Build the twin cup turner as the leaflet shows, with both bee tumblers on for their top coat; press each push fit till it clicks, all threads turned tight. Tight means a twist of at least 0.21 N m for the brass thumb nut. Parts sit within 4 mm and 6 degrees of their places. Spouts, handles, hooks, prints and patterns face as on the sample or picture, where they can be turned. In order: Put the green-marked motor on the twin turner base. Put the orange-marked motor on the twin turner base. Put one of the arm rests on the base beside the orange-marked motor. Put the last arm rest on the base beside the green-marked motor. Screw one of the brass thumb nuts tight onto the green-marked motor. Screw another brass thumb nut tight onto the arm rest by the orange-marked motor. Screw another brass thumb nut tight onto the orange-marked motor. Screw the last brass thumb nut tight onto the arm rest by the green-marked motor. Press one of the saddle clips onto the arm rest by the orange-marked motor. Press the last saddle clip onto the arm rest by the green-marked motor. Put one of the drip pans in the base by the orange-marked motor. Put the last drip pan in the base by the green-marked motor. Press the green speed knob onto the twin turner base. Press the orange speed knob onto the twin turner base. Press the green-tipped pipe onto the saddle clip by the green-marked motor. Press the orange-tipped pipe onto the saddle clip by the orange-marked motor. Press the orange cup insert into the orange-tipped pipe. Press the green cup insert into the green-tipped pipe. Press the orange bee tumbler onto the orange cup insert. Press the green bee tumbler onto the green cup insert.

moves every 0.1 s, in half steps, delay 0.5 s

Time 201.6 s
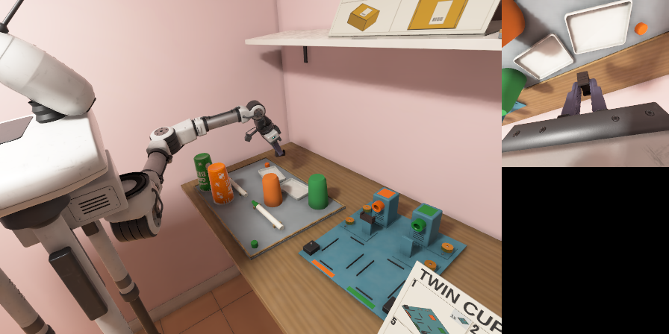C528 R514634529533593514468497595017e409586488

R565492394494534500500e559500488
R563496393494534500500e561502485
R563498393496536499500
R565502391497536497500
R565506394496534496500e568514478
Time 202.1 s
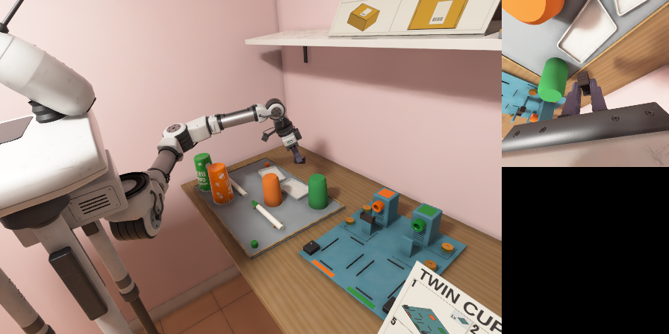C528 R531630500531595501500499600017e422584487

R565510394496534496500e571510472
R565512394496534496500e572516468
R563516393495534493500e570524466
R565520394495534493500e570526461
R565520397495534490500e571528456
